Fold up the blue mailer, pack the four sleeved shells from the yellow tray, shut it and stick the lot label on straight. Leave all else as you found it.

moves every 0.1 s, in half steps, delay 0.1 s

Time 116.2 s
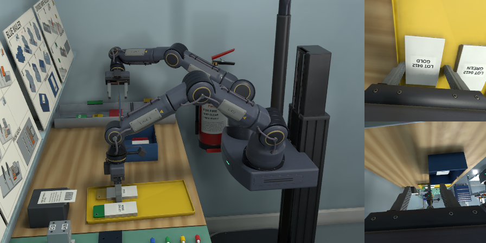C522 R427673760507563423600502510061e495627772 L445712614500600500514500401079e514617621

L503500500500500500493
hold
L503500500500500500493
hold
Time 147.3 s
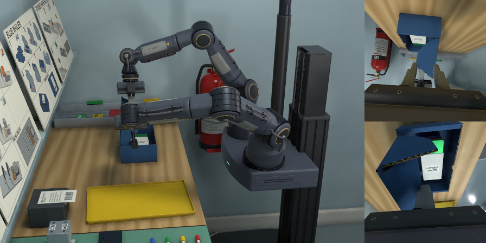C522 R448674709505594466599499513000e521595725 L453668660490552585401500488034e533620591

R542450505
R542432505
R525426503
R507422502
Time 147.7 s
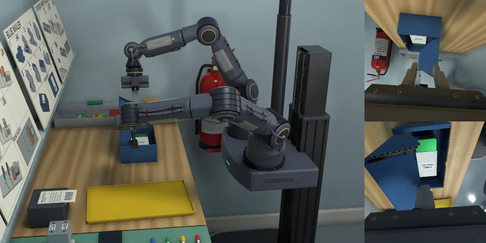C522 R454665709504594466599500512000e527590727 L453667660490552585401500488034e533620591

R496424501502500499500
R478442497511500501500
R464468493522500503500
R456492489530500502500
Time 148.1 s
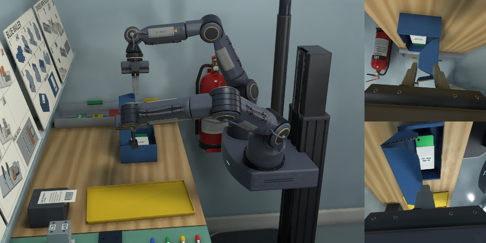C522 R452650709504596471599500513000e527591725 L453667661490552585401500488034e533620591

R454502490532500503500e455550439
R455508492534500504500e454560434
R460508491531500504500e459560443
R476506496520500502500e471542469
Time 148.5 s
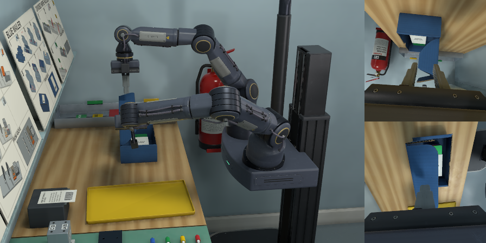C522 R442651707501600494599499512000e518602713 L453668660490552585401500488034e533620591

R492500499
hold
hold
R504512492500500503540 L511500471497500502490
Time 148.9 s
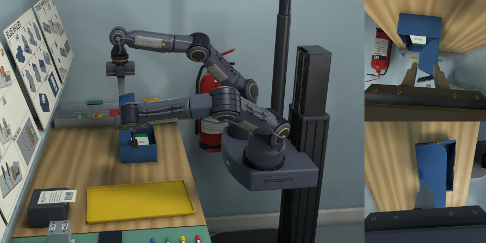C522 R440651706501600500599499512000e517604712 L453667660490552585401500488034e533620591

R506524485500498503540 L517504441492498506500
R509536485501498502540 L508510428486492511500
R508544497500500500540 L489518437479490516500
R510550503500500500540e508508478 L478520446476488518500
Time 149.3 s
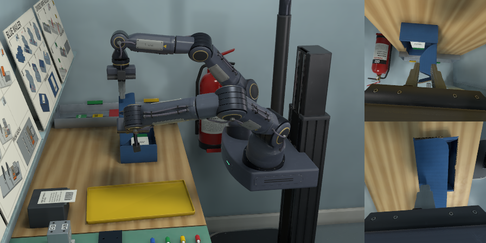C522 R440655704500600500599500513000e519604710 L454669651485556581401495486024e538618589

R516546505498500501534e515508471 L475520446475488520500
R531540507 L475520446475488520500
R540550509 L471522446475488520500
R546558510 L471520449475488520500
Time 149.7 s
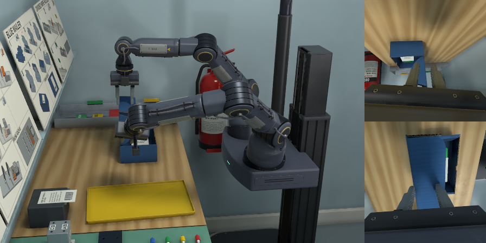C522 R444660704497600499599504513044e523603705 L450673639471566569404479480024e542615589

R547566509 L472520448475486520500
R542562508502500499500 L473518445475486520500
R542542508499500511500 L475514446476488521500
R542538508496500521500 L477514444476488521500
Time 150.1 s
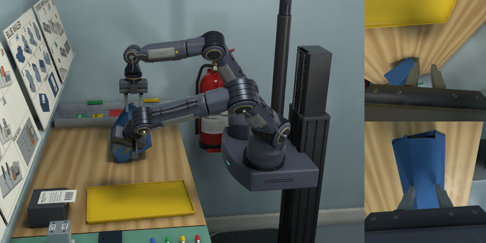C522 R453671705496600500599504513044e535599702 L443678626454572552411460476024e545612589

R539538508495500526500 L478514446475488520500
R535540506496500531500 L477516447475486520500
R531540507497500535500 L477516447476486521500
R526540505497500538500 L475516446476486521500
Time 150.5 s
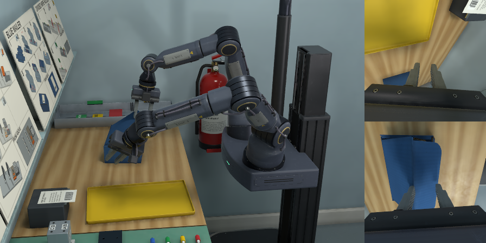C522 R459678706479598496597521513044e545595701 L438681616442572537419446477024e546611589

R521536504495502539500 L477514444475488520500
R515532503494502535500 L475514446475488520500
R511528504498500530500 L478514446475488520500
R508524504499500521500 L477514447476486518500
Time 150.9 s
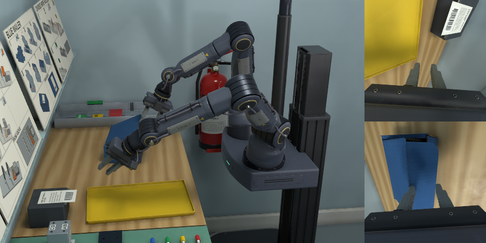C522 R464686706451587493587549511044e556590705 L433685603427567516431430482024e545610590

R508520504499500511500 L477512447476486518500
R508516504499500493500 L479512450476488518500
R508512504502500476500 L482510454479490519500
R507508502506500465500 L484508457481490518500
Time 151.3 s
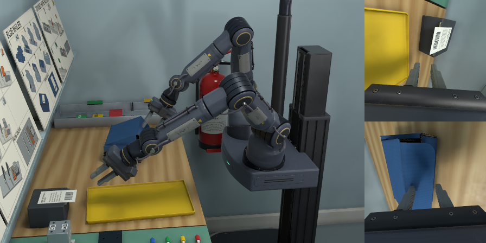C522 R465690707447585493584553511044e555589707 L428688593419559501441420488024e541610593

R510508503505500461500 L487506460483490513500
R510510503505500461500 L492504476487494510500
R508512504505500461500 L497500492
R505512504505500461500
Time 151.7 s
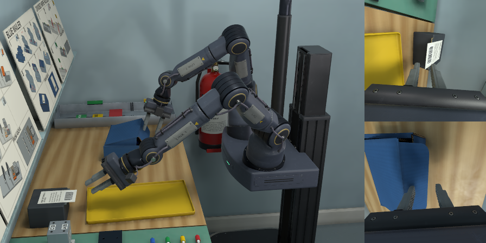C522 R467692707473596496595527512044e548596698 L425689585414550490450413495024e537611596

R504512505505500464500
R502514503505500471500
R502514503503500478500
hold
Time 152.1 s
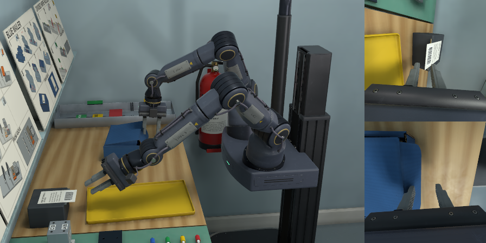C522 R468695707496600500599504513044e538601696 L425689585414550490450413495024e537611596

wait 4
R500500503
hold
L501496504
hold
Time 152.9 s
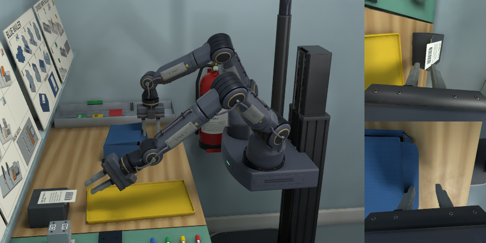C522 R468696707499600500599501513044e537601696 L425689585414550490450413495024e537611596

hold
L501498502
R501490504 L515490509500500500527
R501472504 L538472526502500499500
R502458503 L551462549504502492500
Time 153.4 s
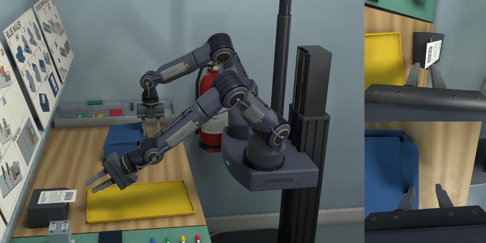C522 R468695707499600500599501513044e537601697 L427688586414550490450414494024e537610597

R504452502e513484513 L544470570508506484500
R503452500e511484514 L527486580513510475500
R501452502 L515498585515510471500
R503452500 L509500584517512469500
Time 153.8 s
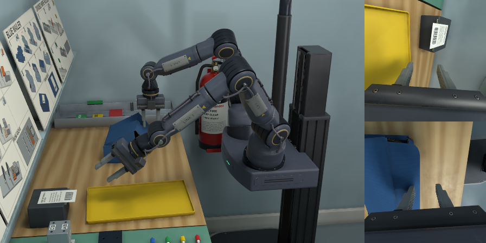C522 R468684707499600500599501513044e541597700 L435684602423563499437423491051e543599605

R504450502 L509502587517512467500
R504452502 L509500584517512467500
R504452502 L509500587517512469500
R501452502 L511500585517512469500
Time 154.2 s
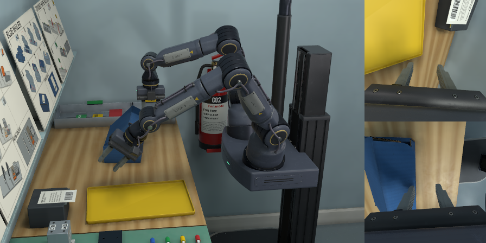C522 R468674707499600500599501513044e544594702 L436684619439578513420441488051e540599608

R498452501 L509500587518512468500
R491452502502502499500 L509498587518512468500e462514522
R483456501502504499500 L511498585517512469500e460516523
R469464499500504500500 L512498584517512469500
